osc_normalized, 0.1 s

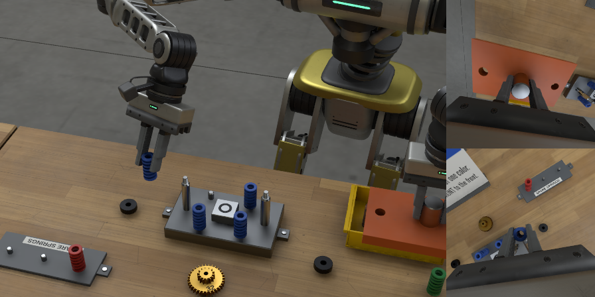R 517 -245 170, 45 -8 -89, -17 -99 0, 23. L 470 247 192, -1 0 -100, 15 -99 0, 32. Base. Camera 1308 252 972, -70 -31 -64, -40 92 -1

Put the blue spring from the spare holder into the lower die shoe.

[-0.127, 0.115, -0.006, 0.005, 0.002, 0.031, 1.00, 0.000, 0.000, 0.000, 0.000, 0.000, 0.000, 1.00, 0.000, 0.000, 0.000]
